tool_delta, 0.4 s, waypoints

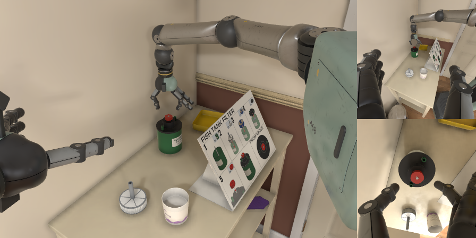R -67 677 1149, 1 100 0, 99 -1 -13, 68, tips 0 -44 145, 23 101 130, 0 42 146, -23 101 130. L -194 278 392, 20 29 94, 97 7 -23, 126, tips 0 76 145, 23 -74 147, 0 -74 147, -23 -74 147. Base. Camera 1713, -2 54 84, 100 3 0

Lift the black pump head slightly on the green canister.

R497499574500500500501t500500500i500502499m500500500r500502499 L500499500500500500500 B500500500
